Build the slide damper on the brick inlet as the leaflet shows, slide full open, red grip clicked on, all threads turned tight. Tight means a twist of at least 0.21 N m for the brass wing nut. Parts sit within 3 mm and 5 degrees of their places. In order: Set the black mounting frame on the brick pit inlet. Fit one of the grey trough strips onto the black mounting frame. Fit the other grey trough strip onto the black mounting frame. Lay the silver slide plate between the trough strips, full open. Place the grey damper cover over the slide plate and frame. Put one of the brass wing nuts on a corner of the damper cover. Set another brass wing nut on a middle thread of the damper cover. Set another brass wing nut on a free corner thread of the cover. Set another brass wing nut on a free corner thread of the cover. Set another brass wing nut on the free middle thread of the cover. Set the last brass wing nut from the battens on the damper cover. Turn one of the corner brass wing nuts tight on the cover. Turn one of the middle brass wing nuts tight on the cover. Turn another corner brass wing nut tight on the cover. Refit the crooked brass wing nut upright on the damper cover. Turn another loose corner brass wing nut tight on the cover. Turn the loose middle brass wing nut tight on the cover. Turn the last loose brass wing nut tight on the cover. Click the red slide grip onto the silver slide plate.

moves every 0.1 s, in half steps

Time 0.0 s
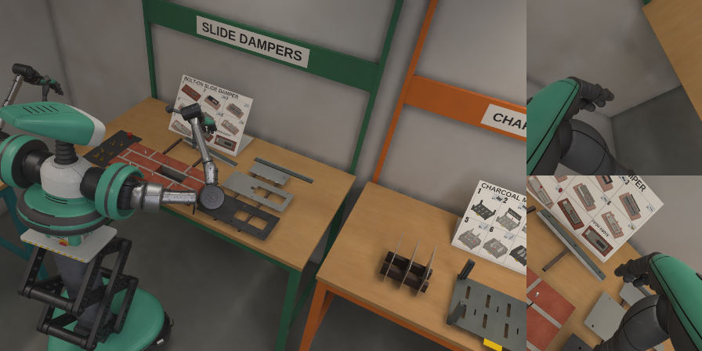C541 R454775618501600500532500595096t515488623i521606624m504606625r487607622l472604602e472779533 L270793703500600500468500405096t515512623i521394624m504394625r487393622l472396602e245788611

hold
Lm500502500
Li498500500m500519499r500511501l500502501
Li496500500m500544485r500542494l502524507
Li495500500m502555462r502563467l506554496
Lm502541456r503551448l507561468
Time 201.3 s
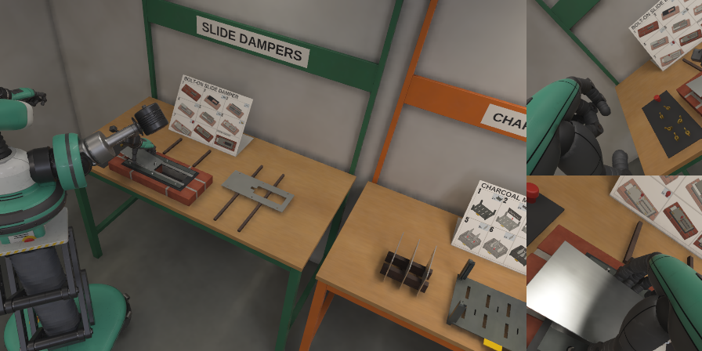C541 R380833654488599505547501588077t515500624i521593625m504592625r488594622l472589609e415729580 L291758625519594528448534422028t516483607i516423608m506457574r490460566l478461559e213780566

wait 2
R500500500t500512501i500493501m500497500r500498500
Rt500501500i500499500m500499500r500500501
Rt500499500i500501500m500501500r500501500l500501500
Rt500499500i500502500m500502500r500502500
Rt500499500i500503500m500503500r500503500l500502499
Rt500498500i500503500m500503500r500504500l500503499
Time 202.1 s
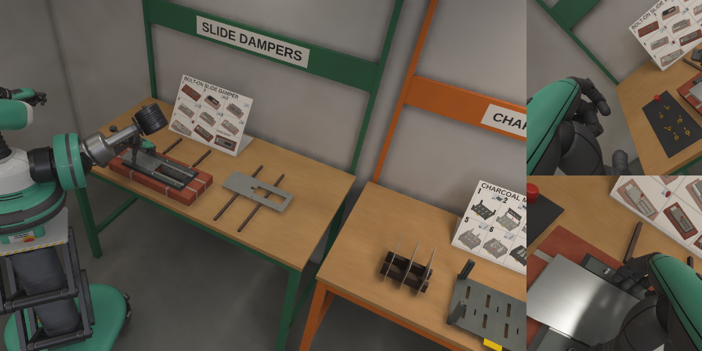C541 R380833654488599505547501588083t515497624i521596625m504594625r488596622l472591609e415729580 L291758625519594528448534422028t516483607i516423608m506457574r490460566l478461559e213780566

Rt500493500i500506500m500510500r500508500l500510496
Rt500495500i500506500m500511500r500506499l500510495
Rm501509500
Rm501505500
R500492500
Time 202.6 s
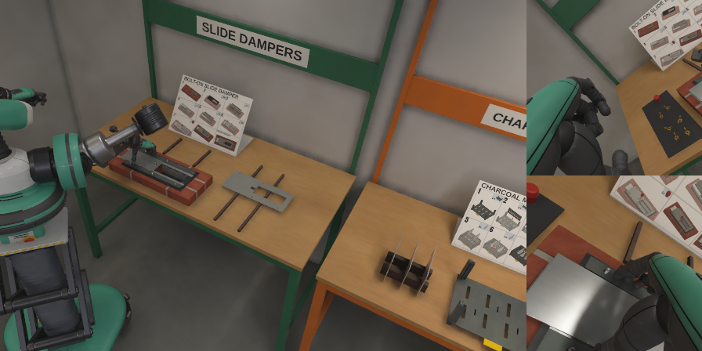C541 R380833654488599505547501588096t515492624i521602625m504606625r487603621l473598605e415729580 L291758625519594528448534422028t516483607i516423608m506457574r490460566l478461559e213780566

R500480500m500501500
R500460500m500497500
R498440499m500496500
R498434499e475436481
R500448500e478450484
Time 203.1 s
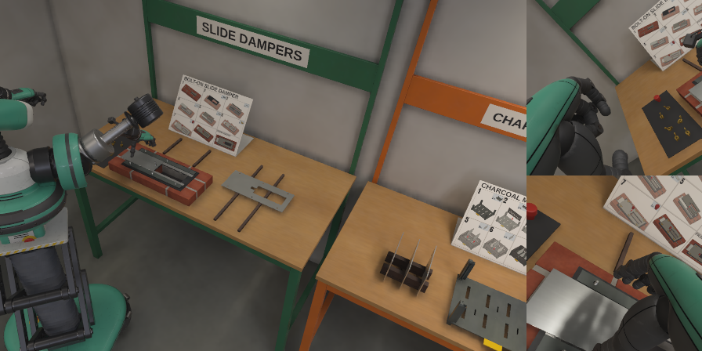C541 R380821654488599505547501588096t515492624i521602625m504603625r487603621l473598605e411719576 L291758625519594528448534422028t516483607i516423608m506457574r490460566l478461559e213780566

R500470500e484470490
hold
R500498500
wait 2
Lt501500501i500499501
Lt502504508i499493509
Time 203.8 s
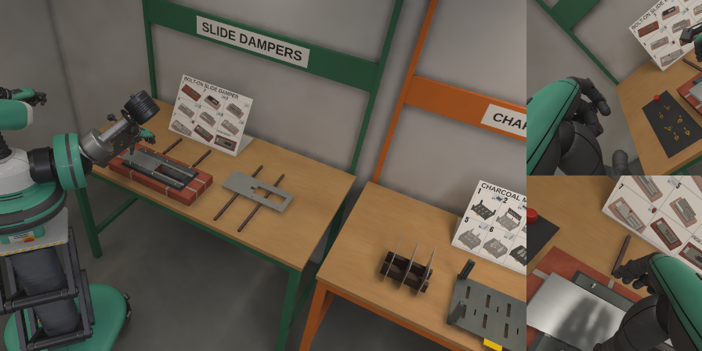C541 R380818654488599505547501588096t515492624i521602625m504603625r487603621l473598605e409715575 L291758625519594529448534422029t516483607i516423608m506457574r490460566l478461559e213780566

Lt502513515i498483516
Lt498523515i499478513
Lt499523508i501484506
Lt498515502i501490500
hold
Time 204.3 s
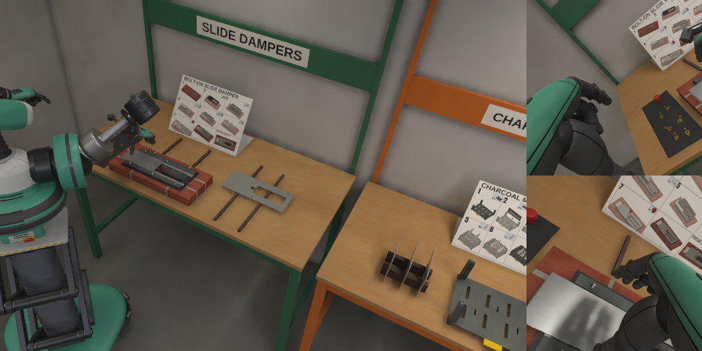C541 R380818654488599505547501588096t515492624i521602625m504603625r487603621l473598605e409715575 L291758625519594528448534422068t516509624i515397624m506457574r490460566l478461559e213780566

Lt499503500i500497500
hold
hold
B500497497
B501492492
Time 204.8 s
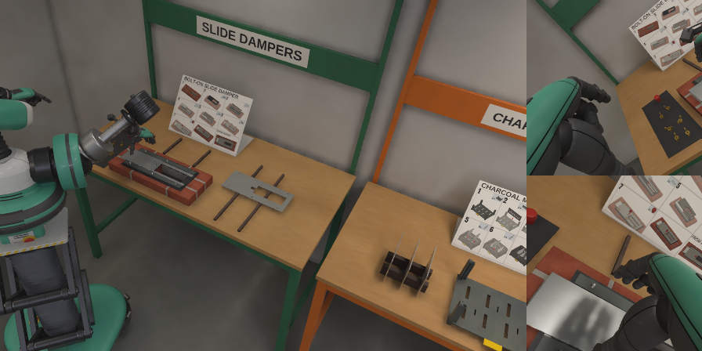C541 R381818653488599505548501588096t515492624i521602625m504603625r487603621l473598605e410715575 L291758625519594528448535422072t515512623i515394624m506457574r490460566l478461559e214780567

B502486486
B502480480
B503474474
B503469469
B504464463
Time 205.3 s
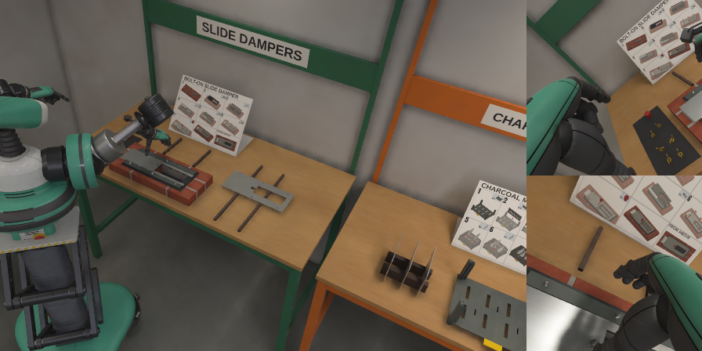C541 R402818652489599506554501584096t515492624i521602625m504603625r487603621l473598605e424715571 L310758631522594527442535427072t515512623i515394624m506457574r490460566l478461559e228780579

B504458458
B504454453
B504450450
B504446446
B504442442
